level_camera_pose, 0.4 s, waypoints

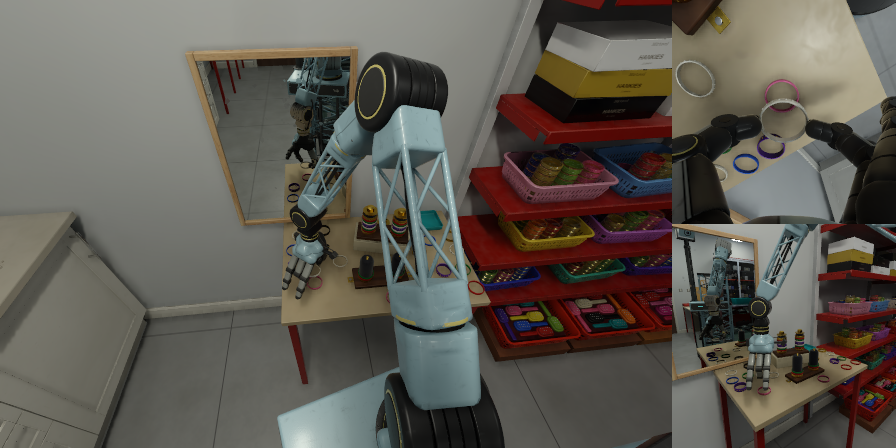R -85 864 631, -1 100 -1, -57 -1 -82, 48, tips 0 -37 160, 30 114 166, 0 34 161, -30 112 167. Base. Camera 955, 0 71 71, 100 0 0
R479716408499600499443499418048t500500500i500500500m500500500r500500500 B500500500

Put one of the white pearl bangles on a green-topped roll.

R500703410499600498443498418032t500508497i500494504m500488496r500496503
